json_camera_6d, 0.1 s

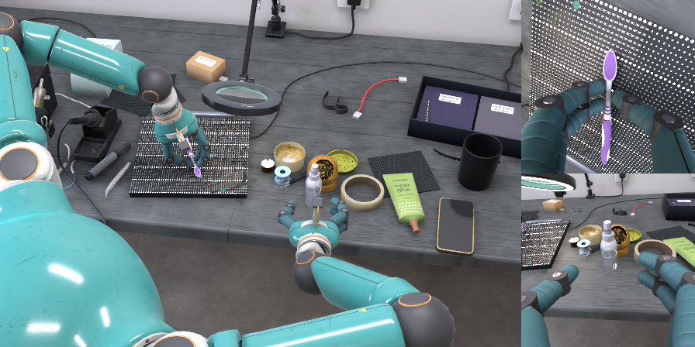R 102 65 1553, 5 -44 90, 100 4 -4, 65, tips 0 -42 146, 12 40 147, -12 41 147. L -146 -28 1742, 26 62 74, -92 40 -1, 4, tips 0 11 146, 12 -10 147, -12 -10 147. Camera 1224, 0 -72 -69
{"right": {"position": [0.102, 0.065, 1.553], "rotation": [0.023, -0.899, -0.437, 0.998, 0.045, -0.039], "gripper": 0.065, "thumb": [0.000, -0.042, 0.146], "index": [0.012, 0.040, 0.147], "middle": [-0.012, 0.041, 0.147]}, "left": {"position": [-0.146, -0.028, 1.742], "rotation": [0.304, 0.673, -0.674, -0.916, 0.401, -0.012], "gripper": 0.004, "thumb": [0.000, 0.011, 0.146], "index": [0.012, -0.010, 0.147], "middle": [-0.012, -0.010, 0.147]}}

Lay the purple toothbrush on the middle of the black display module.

{"right": {"position": [0.102, 0.064, 1.553], "rotation": [0.023, -0.899, -0.437, 0.998, 0.044, -0.039], "gripper": 0.065, "thumb": [0.000, -0.041, 0.146], "index": [0.012, 0.041, 0.147], "middle": [-0.012, 0.041, 0.147]}, "left": {"position": [-0.149, -0.032, 1.738], "rotation": [0.305, 0.673, -0.674, -0.916, 0.401, -0.013], "gripper": 0.013, "thumb": [0.000, 0.017, 0.145], "index": [0.012, -0.016, 0.146], "middle": [-0.012, -0.016, 0.147]}}
